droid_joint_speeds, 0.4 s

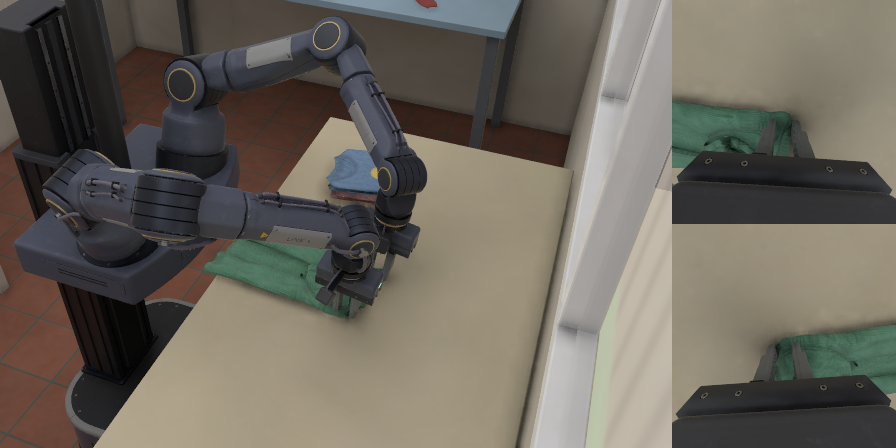R joints 16 56 36 84 -47 64 -49, 524 -123 16, -9 13 -99, -99 8 10, 22. L joints -4 67 30 66 -41 69 -52, 549 -9 15, -11 -12 -99, 99 -8 -11, 21. Torso joints 489. Base. Camera 802 -975 996, -25 71 -65, 94 35 2

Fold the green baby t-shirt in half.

[0.00, -0.03, 0.00, 0.07, -0.01, -0.04, 0.04, 0.92, 0.00, -0.04, -0.01, 0.08, -0.01, -0.04, 0.04, 0.93, 0.000, 0.000, 0.000, 0.000]
